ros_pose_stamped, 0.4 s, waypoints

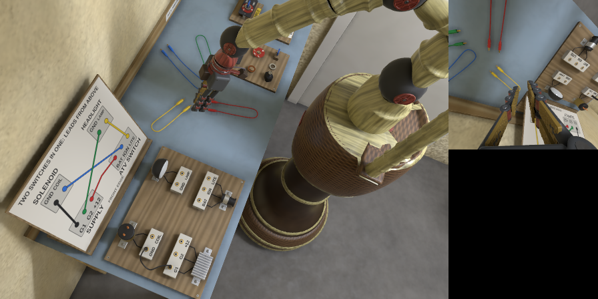R 547 197 1085, 18 24 -95, -57 82 10, 21. Base. Camera 368 780 2127, 3 -41 -91, -90 -40 15
pose: {position: {x: 0.5471, y: 0.1970, z: 1.0854}, orientation: {x: -0.289, y: 0.945, z: 0.092, w: 0.123}}
gripper: {position: 0.0208}
base: {forward: 0.0000, left: 0.0000, turn_left: 0.000}

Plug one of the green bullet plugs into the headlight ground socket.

pose: {position: {x: 0.5697, y: 0.0984, z: 1.0548}, orientation: {x: -0.622, y: 0.774, z: 0.011, w: 0.119}}
